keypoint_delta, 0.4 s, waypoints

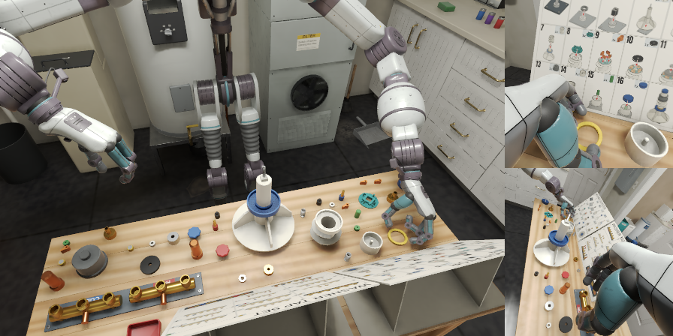R -335 501 488, 1 100 0, 95 -1 -32, 49, tips 21 23 153, 34 93 155, 9 93 155. L 445 810 500, -42 82 -39, -68 0 73, 36, tips 23 -19 141, 23 -97 142, 9 -54 93. Camera 835, -1 72 70, 100 2 0

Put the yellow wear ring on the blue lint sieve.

R500500500496500501504500499t500500500i500500500m500500500 L500522500503500496497500503t501500500i500500500m500500500
